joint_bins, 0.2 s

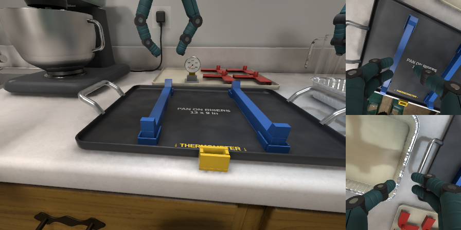R joints 94 76 -69 91 100 -94 -68, 506 -323 125, 1 0 -100, -25 97 -1, 25, tips 0 -21 145, 12 20 146, -12 21 146. L joints 105 31 -68 71 -87 98 -13, 529 12 122, 2 1 -100, 25 -97 0, 32, tips 0 25 145, 12 -24 147, -12 -24 147. Torso joints 468. Base. Head 0 26. Camera 199 3 139, 90 0 -43, 0 -100 0

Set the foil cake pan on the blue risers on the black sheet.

129 128 128 129 128 128 129 51 128 128 128 128 128 128 128 128 128 128 130 128 130 128 128 129 64 128 128 128 128 128 128 128 128 128 128 138 110 117 128 128
